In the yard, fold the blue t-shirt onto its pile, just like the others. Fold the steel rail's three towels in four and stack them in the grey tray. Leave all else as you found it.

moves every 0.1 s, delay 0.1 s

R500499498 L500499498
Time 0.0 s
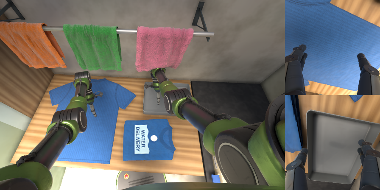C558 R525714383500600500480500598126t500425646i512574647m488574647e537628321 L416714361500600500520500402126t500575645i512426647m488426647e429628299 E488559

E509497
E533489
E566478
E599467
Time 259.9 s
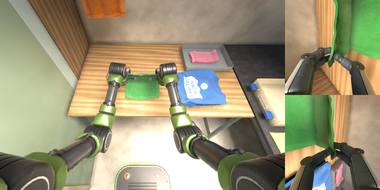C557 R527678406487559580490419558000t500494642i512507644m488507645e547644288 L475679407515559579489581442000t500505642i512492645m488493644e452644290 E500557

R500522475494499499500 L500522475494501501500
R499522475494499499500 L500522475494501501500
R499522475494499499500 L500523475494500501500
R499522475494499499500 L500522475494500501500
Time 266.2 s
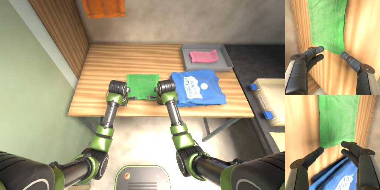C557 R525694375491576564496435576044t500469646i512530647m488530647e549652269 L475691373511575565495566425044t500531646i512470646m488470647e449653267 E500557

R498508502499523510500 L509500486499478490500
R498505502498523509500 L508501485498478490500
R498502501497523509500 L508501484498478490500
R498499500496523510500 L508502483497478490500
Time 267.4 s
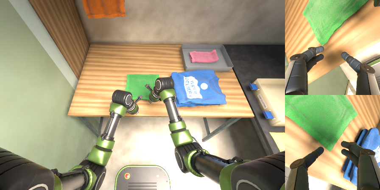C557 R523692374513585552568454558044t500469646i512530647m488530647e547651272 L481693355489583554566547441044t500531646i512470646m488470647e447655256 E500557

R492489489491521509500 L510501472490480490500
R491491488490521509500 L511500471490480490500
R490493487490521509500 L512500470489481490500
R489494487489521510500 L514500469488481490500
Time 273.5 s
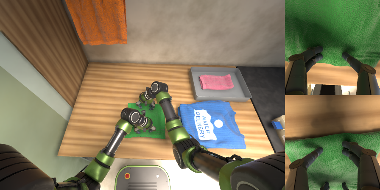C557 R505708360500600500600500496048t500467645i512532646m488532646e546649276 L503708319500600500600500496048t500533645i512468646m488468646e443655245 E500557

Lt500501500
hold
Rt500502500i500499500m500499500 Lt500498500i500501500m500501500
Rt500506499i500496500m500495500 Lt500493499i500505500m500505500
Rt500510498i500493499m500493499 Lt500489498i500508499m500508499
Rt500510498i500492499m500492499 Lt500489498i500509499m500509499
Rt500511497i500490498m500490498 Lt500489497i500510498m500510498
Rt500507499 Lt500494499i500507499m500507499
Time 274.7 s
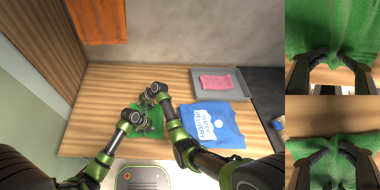C557 R506708360500600500600500496022t500481643i512521645m488521645e546650276 L503708319500600500600500496023t500519643i512479645m488479645e443655245 E500557

Rt500504499i500495499m500495499 Lt500497500i500503500m500504500
Rt500504499 Li500504499
Rt500507498i500493499m500493499 Lt500492498i500507498m500507498
Rt500507498i500494499m500494499 Lt500491497i500508498m500508498
Rt500512496i500490497m500490497 Lt500488495i500510497m500510497
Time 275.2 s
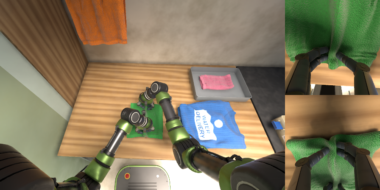C557 R506708360500600500600500496015t500484643i512517645m488517645e546649276 L503708319500600500600500496017t500516643i512482645m488482645e443655245 E500557

Lt500490497i500509498m500509498
Rt500513495i500488496m500489496 Lt500488495i500511497m500511497
Ri500489497m500490497 Lt500488495
Rt500514494i500488496m500488496 Lt500485493i500512496m500512496
Ri500487496m500487496 Lt500484493i500513496
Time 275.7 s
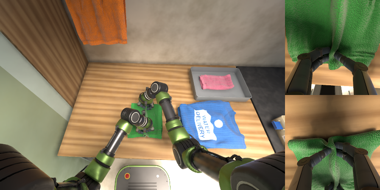C557 R505708360500600500600500496007t500489642i512513644m488513644e546649276 L503708319500600500600500496007t500512642i512487644m488488644e443655245 E500557

Rt500515493i500487495 Lm500512496
Ri500487495m500487495
Rt500516493i500487495 Lt500484492i500513495m500512495
hold
Rm500487495 Lm500512495
Ri500486495
hold
Rm500486495
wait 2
R500496499t500517492 L500495499
R500489499 L500489499
R500480499m500486494 L500479499i500513495
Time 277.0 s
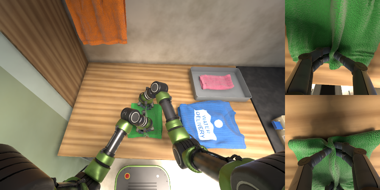C557 R505708360500600500600500496005t500489643i512512645m488512645e546649276 L503708319500600500600500496005t500511642i512488645m488490644e443655245 E500557

R500471499 L500471499i500513495
R500465499i500487494 L500465499
R500463499 L500464498t500483492
R500463499 L500463499
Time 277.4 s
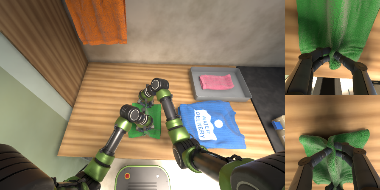C557 R505699360500600500600500496004t500489643i512511645m488511645e546650276 L503699319500600500600500496005t500511642i512488644m488490644e443655245 E500557

R500463499i500487495 L500463499
R500463499 L500463499i500513495
R501464499 L500464499m500512495
R501467499500502501500 L499467499502503502500
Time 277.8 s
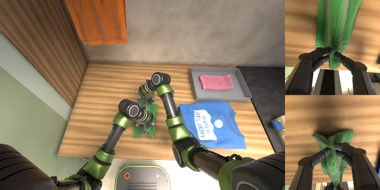C557 R505687360500600500600500496004t500489643i512511645m488511645e545649277 L503687319500600500600500496004t500511643i512488645m488490644e444655247 E500557

R502470499500503502500 L498471499504507504500
R503475499500505503500 L496475499506510506500
R505478499500506504500 L494479499507512508500
R508482498500507504500 L491482499508514509500
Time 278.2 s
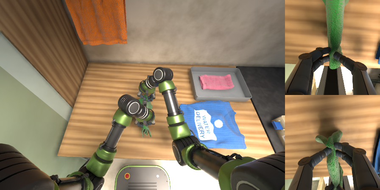C557 R506678360498600500600502492004t500489643i512511645m488511645e545648278 L502678319496600505599504489004t500511643i512488645m488490644e446655249 E500557

R510484497500507505500 L490484500509514509500
R510486497500507505500 L488486501509515509500
R510487497500507505500 L488487501509514509500
R509490497500507504500 L488490501510514508500
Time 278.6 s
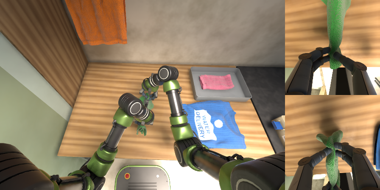C557 R509673359493600501599507485004t500489643i512511645m488511645e547649277 L498673320488598516595516474004t500510642i512488645m488490644e446655251 E500557

R509492497501507505500 L489492502510514508500i500514494
R509494497501507505500 L490495502511514507500
R509495497501508505500 L490496503511514507500
R508496496501507505500 L490497503511514507500
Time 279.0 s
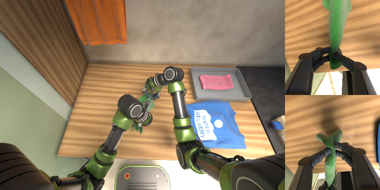C557 R512670359487599502596513477004t500489643i512511645m488511645e549650275 L495670321484594529589527462004t500510642i512488645m488490644e446655249 E500557

R508497496501508505500 L490497504511514507500
R508497497501508505500 L491497505512515507500
R508496497501508505500 L492497506512514506500
R509496497502508505500 L492497507512514506500
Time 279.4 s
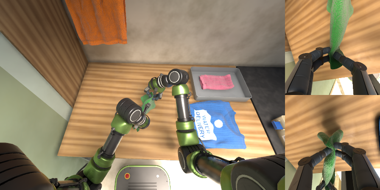C557 R514669358482598504593518469004t500489643i512511645m488511645e550651271 L491670323483588544579539453004t500510642i512488645m488490644e443655246 E500557

R510496497502508506500 L492496508512514505500
R510496498502509506500 L492496508512514505500
R510496498502509506500 L493496510513514505500
R510495499503509506500 L494496511513514505500
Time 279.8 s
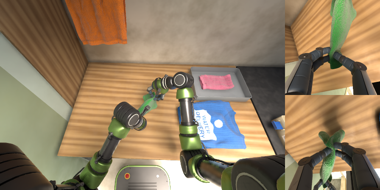C557 R517668357477597508589525461004t500489643i512511645m488511645e552652267 L489668327486581557569549447004t500510642i512488645m488491644e441655242 E500557

R510495498503509506500 L495496512513514505500
R511495499504510506500 L496496514513514505500
R512495501504511507500 L497496517513513504500
R513495503504511507500 L498495520513513504500
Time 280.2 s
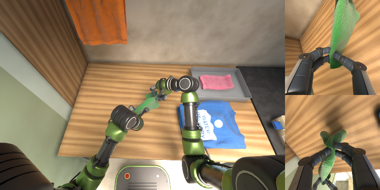C557 R520667357471595514582532453004t500489643i512510645m488510645e553654262 L488667331492571570558560445004t500510642i512488645m488491644e438655239 E500557

R513494505505512508500i500487495 L500495522513513504500
R514494508506512508500 L502494526513513505500
R516493511506513508500m500487495 L504494529512512506500
R518493514507513508500 L507493531511511507500
